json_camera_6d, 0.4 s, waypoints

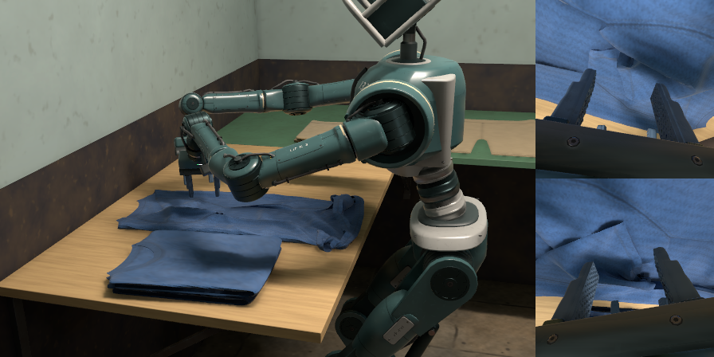R -192 3 1859, 10 100 2, 97 -10 21, 58. L -168 35 1776, 2 79 61, -100 3 -1, 58. Base. Camera 1489, -3 -94 -33
{"right": {"position": [-0.192, 0.003, 1.859], "rotation": [-0.214, 0.005, 0.977, 0.972, -0.100, 0.214], "gripper": 0.058}, "left": {"position": [-0.168, 0.035, 1.776], "rotation": [0.026, 0.609, -0.793, -0.999, 0.034, -0.007], "gripper": 0.058}, "base": [0.000, 0.000, 0.000]}

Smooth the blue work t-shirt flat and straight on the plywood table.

{"right": {"position": [-0.192, 0.004, 1.860], "rotation": [-0.234, 0.015, 0.972, 0.967, -0.101, 0.234], "gripper": 0.055}, "left": {"position": [-0.168, 0.035, 1.778], "rotation": [0.031, 0.611, -0.791, -0.999, 0.038, -0.011], "gripper": 0.055}, "base": [0.000, 0.000, 0.000]}
